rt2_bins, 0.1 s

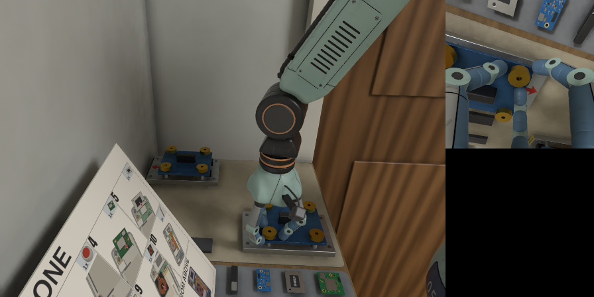R 377 -83 50, 0 0 -100, 98 -19 0, 36, tips 0 -26 147, 23 13 146, -22 14 146. Base. Camera 448 419 519, 4 -86 -50, -100 -5 2

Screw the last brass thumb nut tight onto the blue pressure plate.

0 128 128 136 128 128 128 140 128 118 128 136 133 128 120 133 128 128 128 128
